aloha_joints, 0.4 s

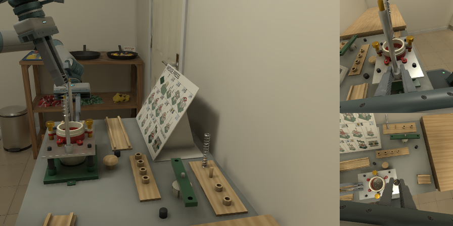R joints 123 28 -88 130 -75 94 -62, 455 -98 1117, 34 -10 -94, -29 -96 0, 18. L joints 89 61 -106 127 120 -29 129, 461 94 916, -1 -83 -56, -100 1 -1, 24. Torso joints 644. Base. Camera 536 -932 1326, 25 90 -35, 97 -25 4
[1.545, 1.060, -1.847, 2.218, 2.091, -0.510, 2.254, 0.19, 2.146, 0.480, -1.542, 2.263, -1.310, 1.643, -1.077, 0.14, 0.644, 0.000, 0.000, 0.000]

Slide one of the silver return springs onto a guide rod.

[1.545, 1.059, -1.853, 2.220, 2.081, -0.506, 2.258, 0.11, 2.039, 0.466, -1.620, 2.354, -1.458, 1.590, -0.977, 0.08, 0.644, 0.000, 0.000, 0.000]
